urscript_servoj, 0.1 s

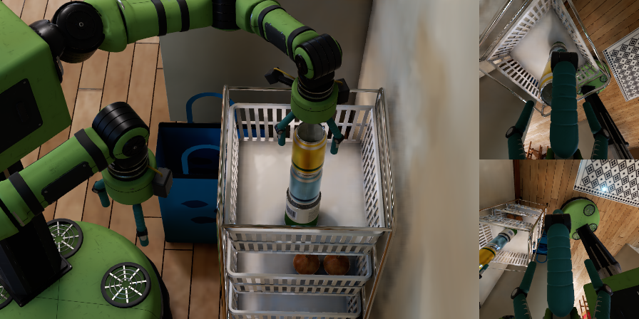R joints 112 2 -86 83 -69 97 -96, 406 78 1110, 0 0 -100, 0 -100 0, 102. L joints 56 72 -37 92 80 -110 49, 438 460 996, 0 1 -100, 57 -82 -1, 102. Torso joints 723. Camera 1012 -252 2240, -42 38 -83, 68 73 -1
servoj([1.9515, 0.0279, -1.4982, 1.4559, -1.1999, 1.6906, -1.6776]) # right
rq_move(0) # right
servoj([0.9706, 1.2497, -0.6529, 1.6082, 1.3878, -1.9182, 0.8514]) # left
rq_move(0) # left
set_torso([0.723])

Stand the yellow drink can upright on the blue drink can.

servoj([1.2388, 1.2407, -0.8013, 1.5566, 1.4413, -2.0277, 0.8537]) # left
